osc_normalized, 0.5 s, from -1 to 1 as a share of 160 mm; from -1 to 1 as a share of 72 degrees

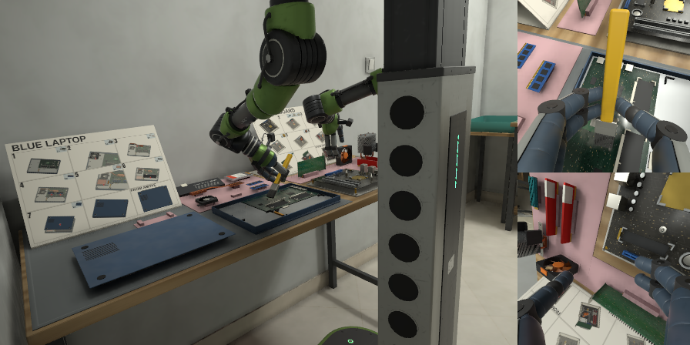R 291 -329 114, 3 -51 -86, -18 84 -50, 74, tips 0 -46 145, 12 45 147, -12 45 147. L 320 3 74, 12 -67 -73, -99 -7 -10, 10, tips 0 20 144, 12 -7 146, -12 -7 146. Base. Camera -352 770 343, 68 -69 -24, -73 -68 -9

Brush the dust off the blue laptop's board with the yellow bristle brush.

[0.000, 0.000, 0.000, 0.000, 0.000, 0.000, -0.18, 0.000, 0.000, 0.000, 0.000, 0.000, 0.000, 0.000, 0.000, 0.000, -0.020, -0.311, -0.047, 0.000, 0.000, 0.000, 1.00, 0.000, 0.000, 0.000, 0.000, 0.007, -0.007, 0.000, 0.000, 0.000, 0.000, 0.000, 0.000]
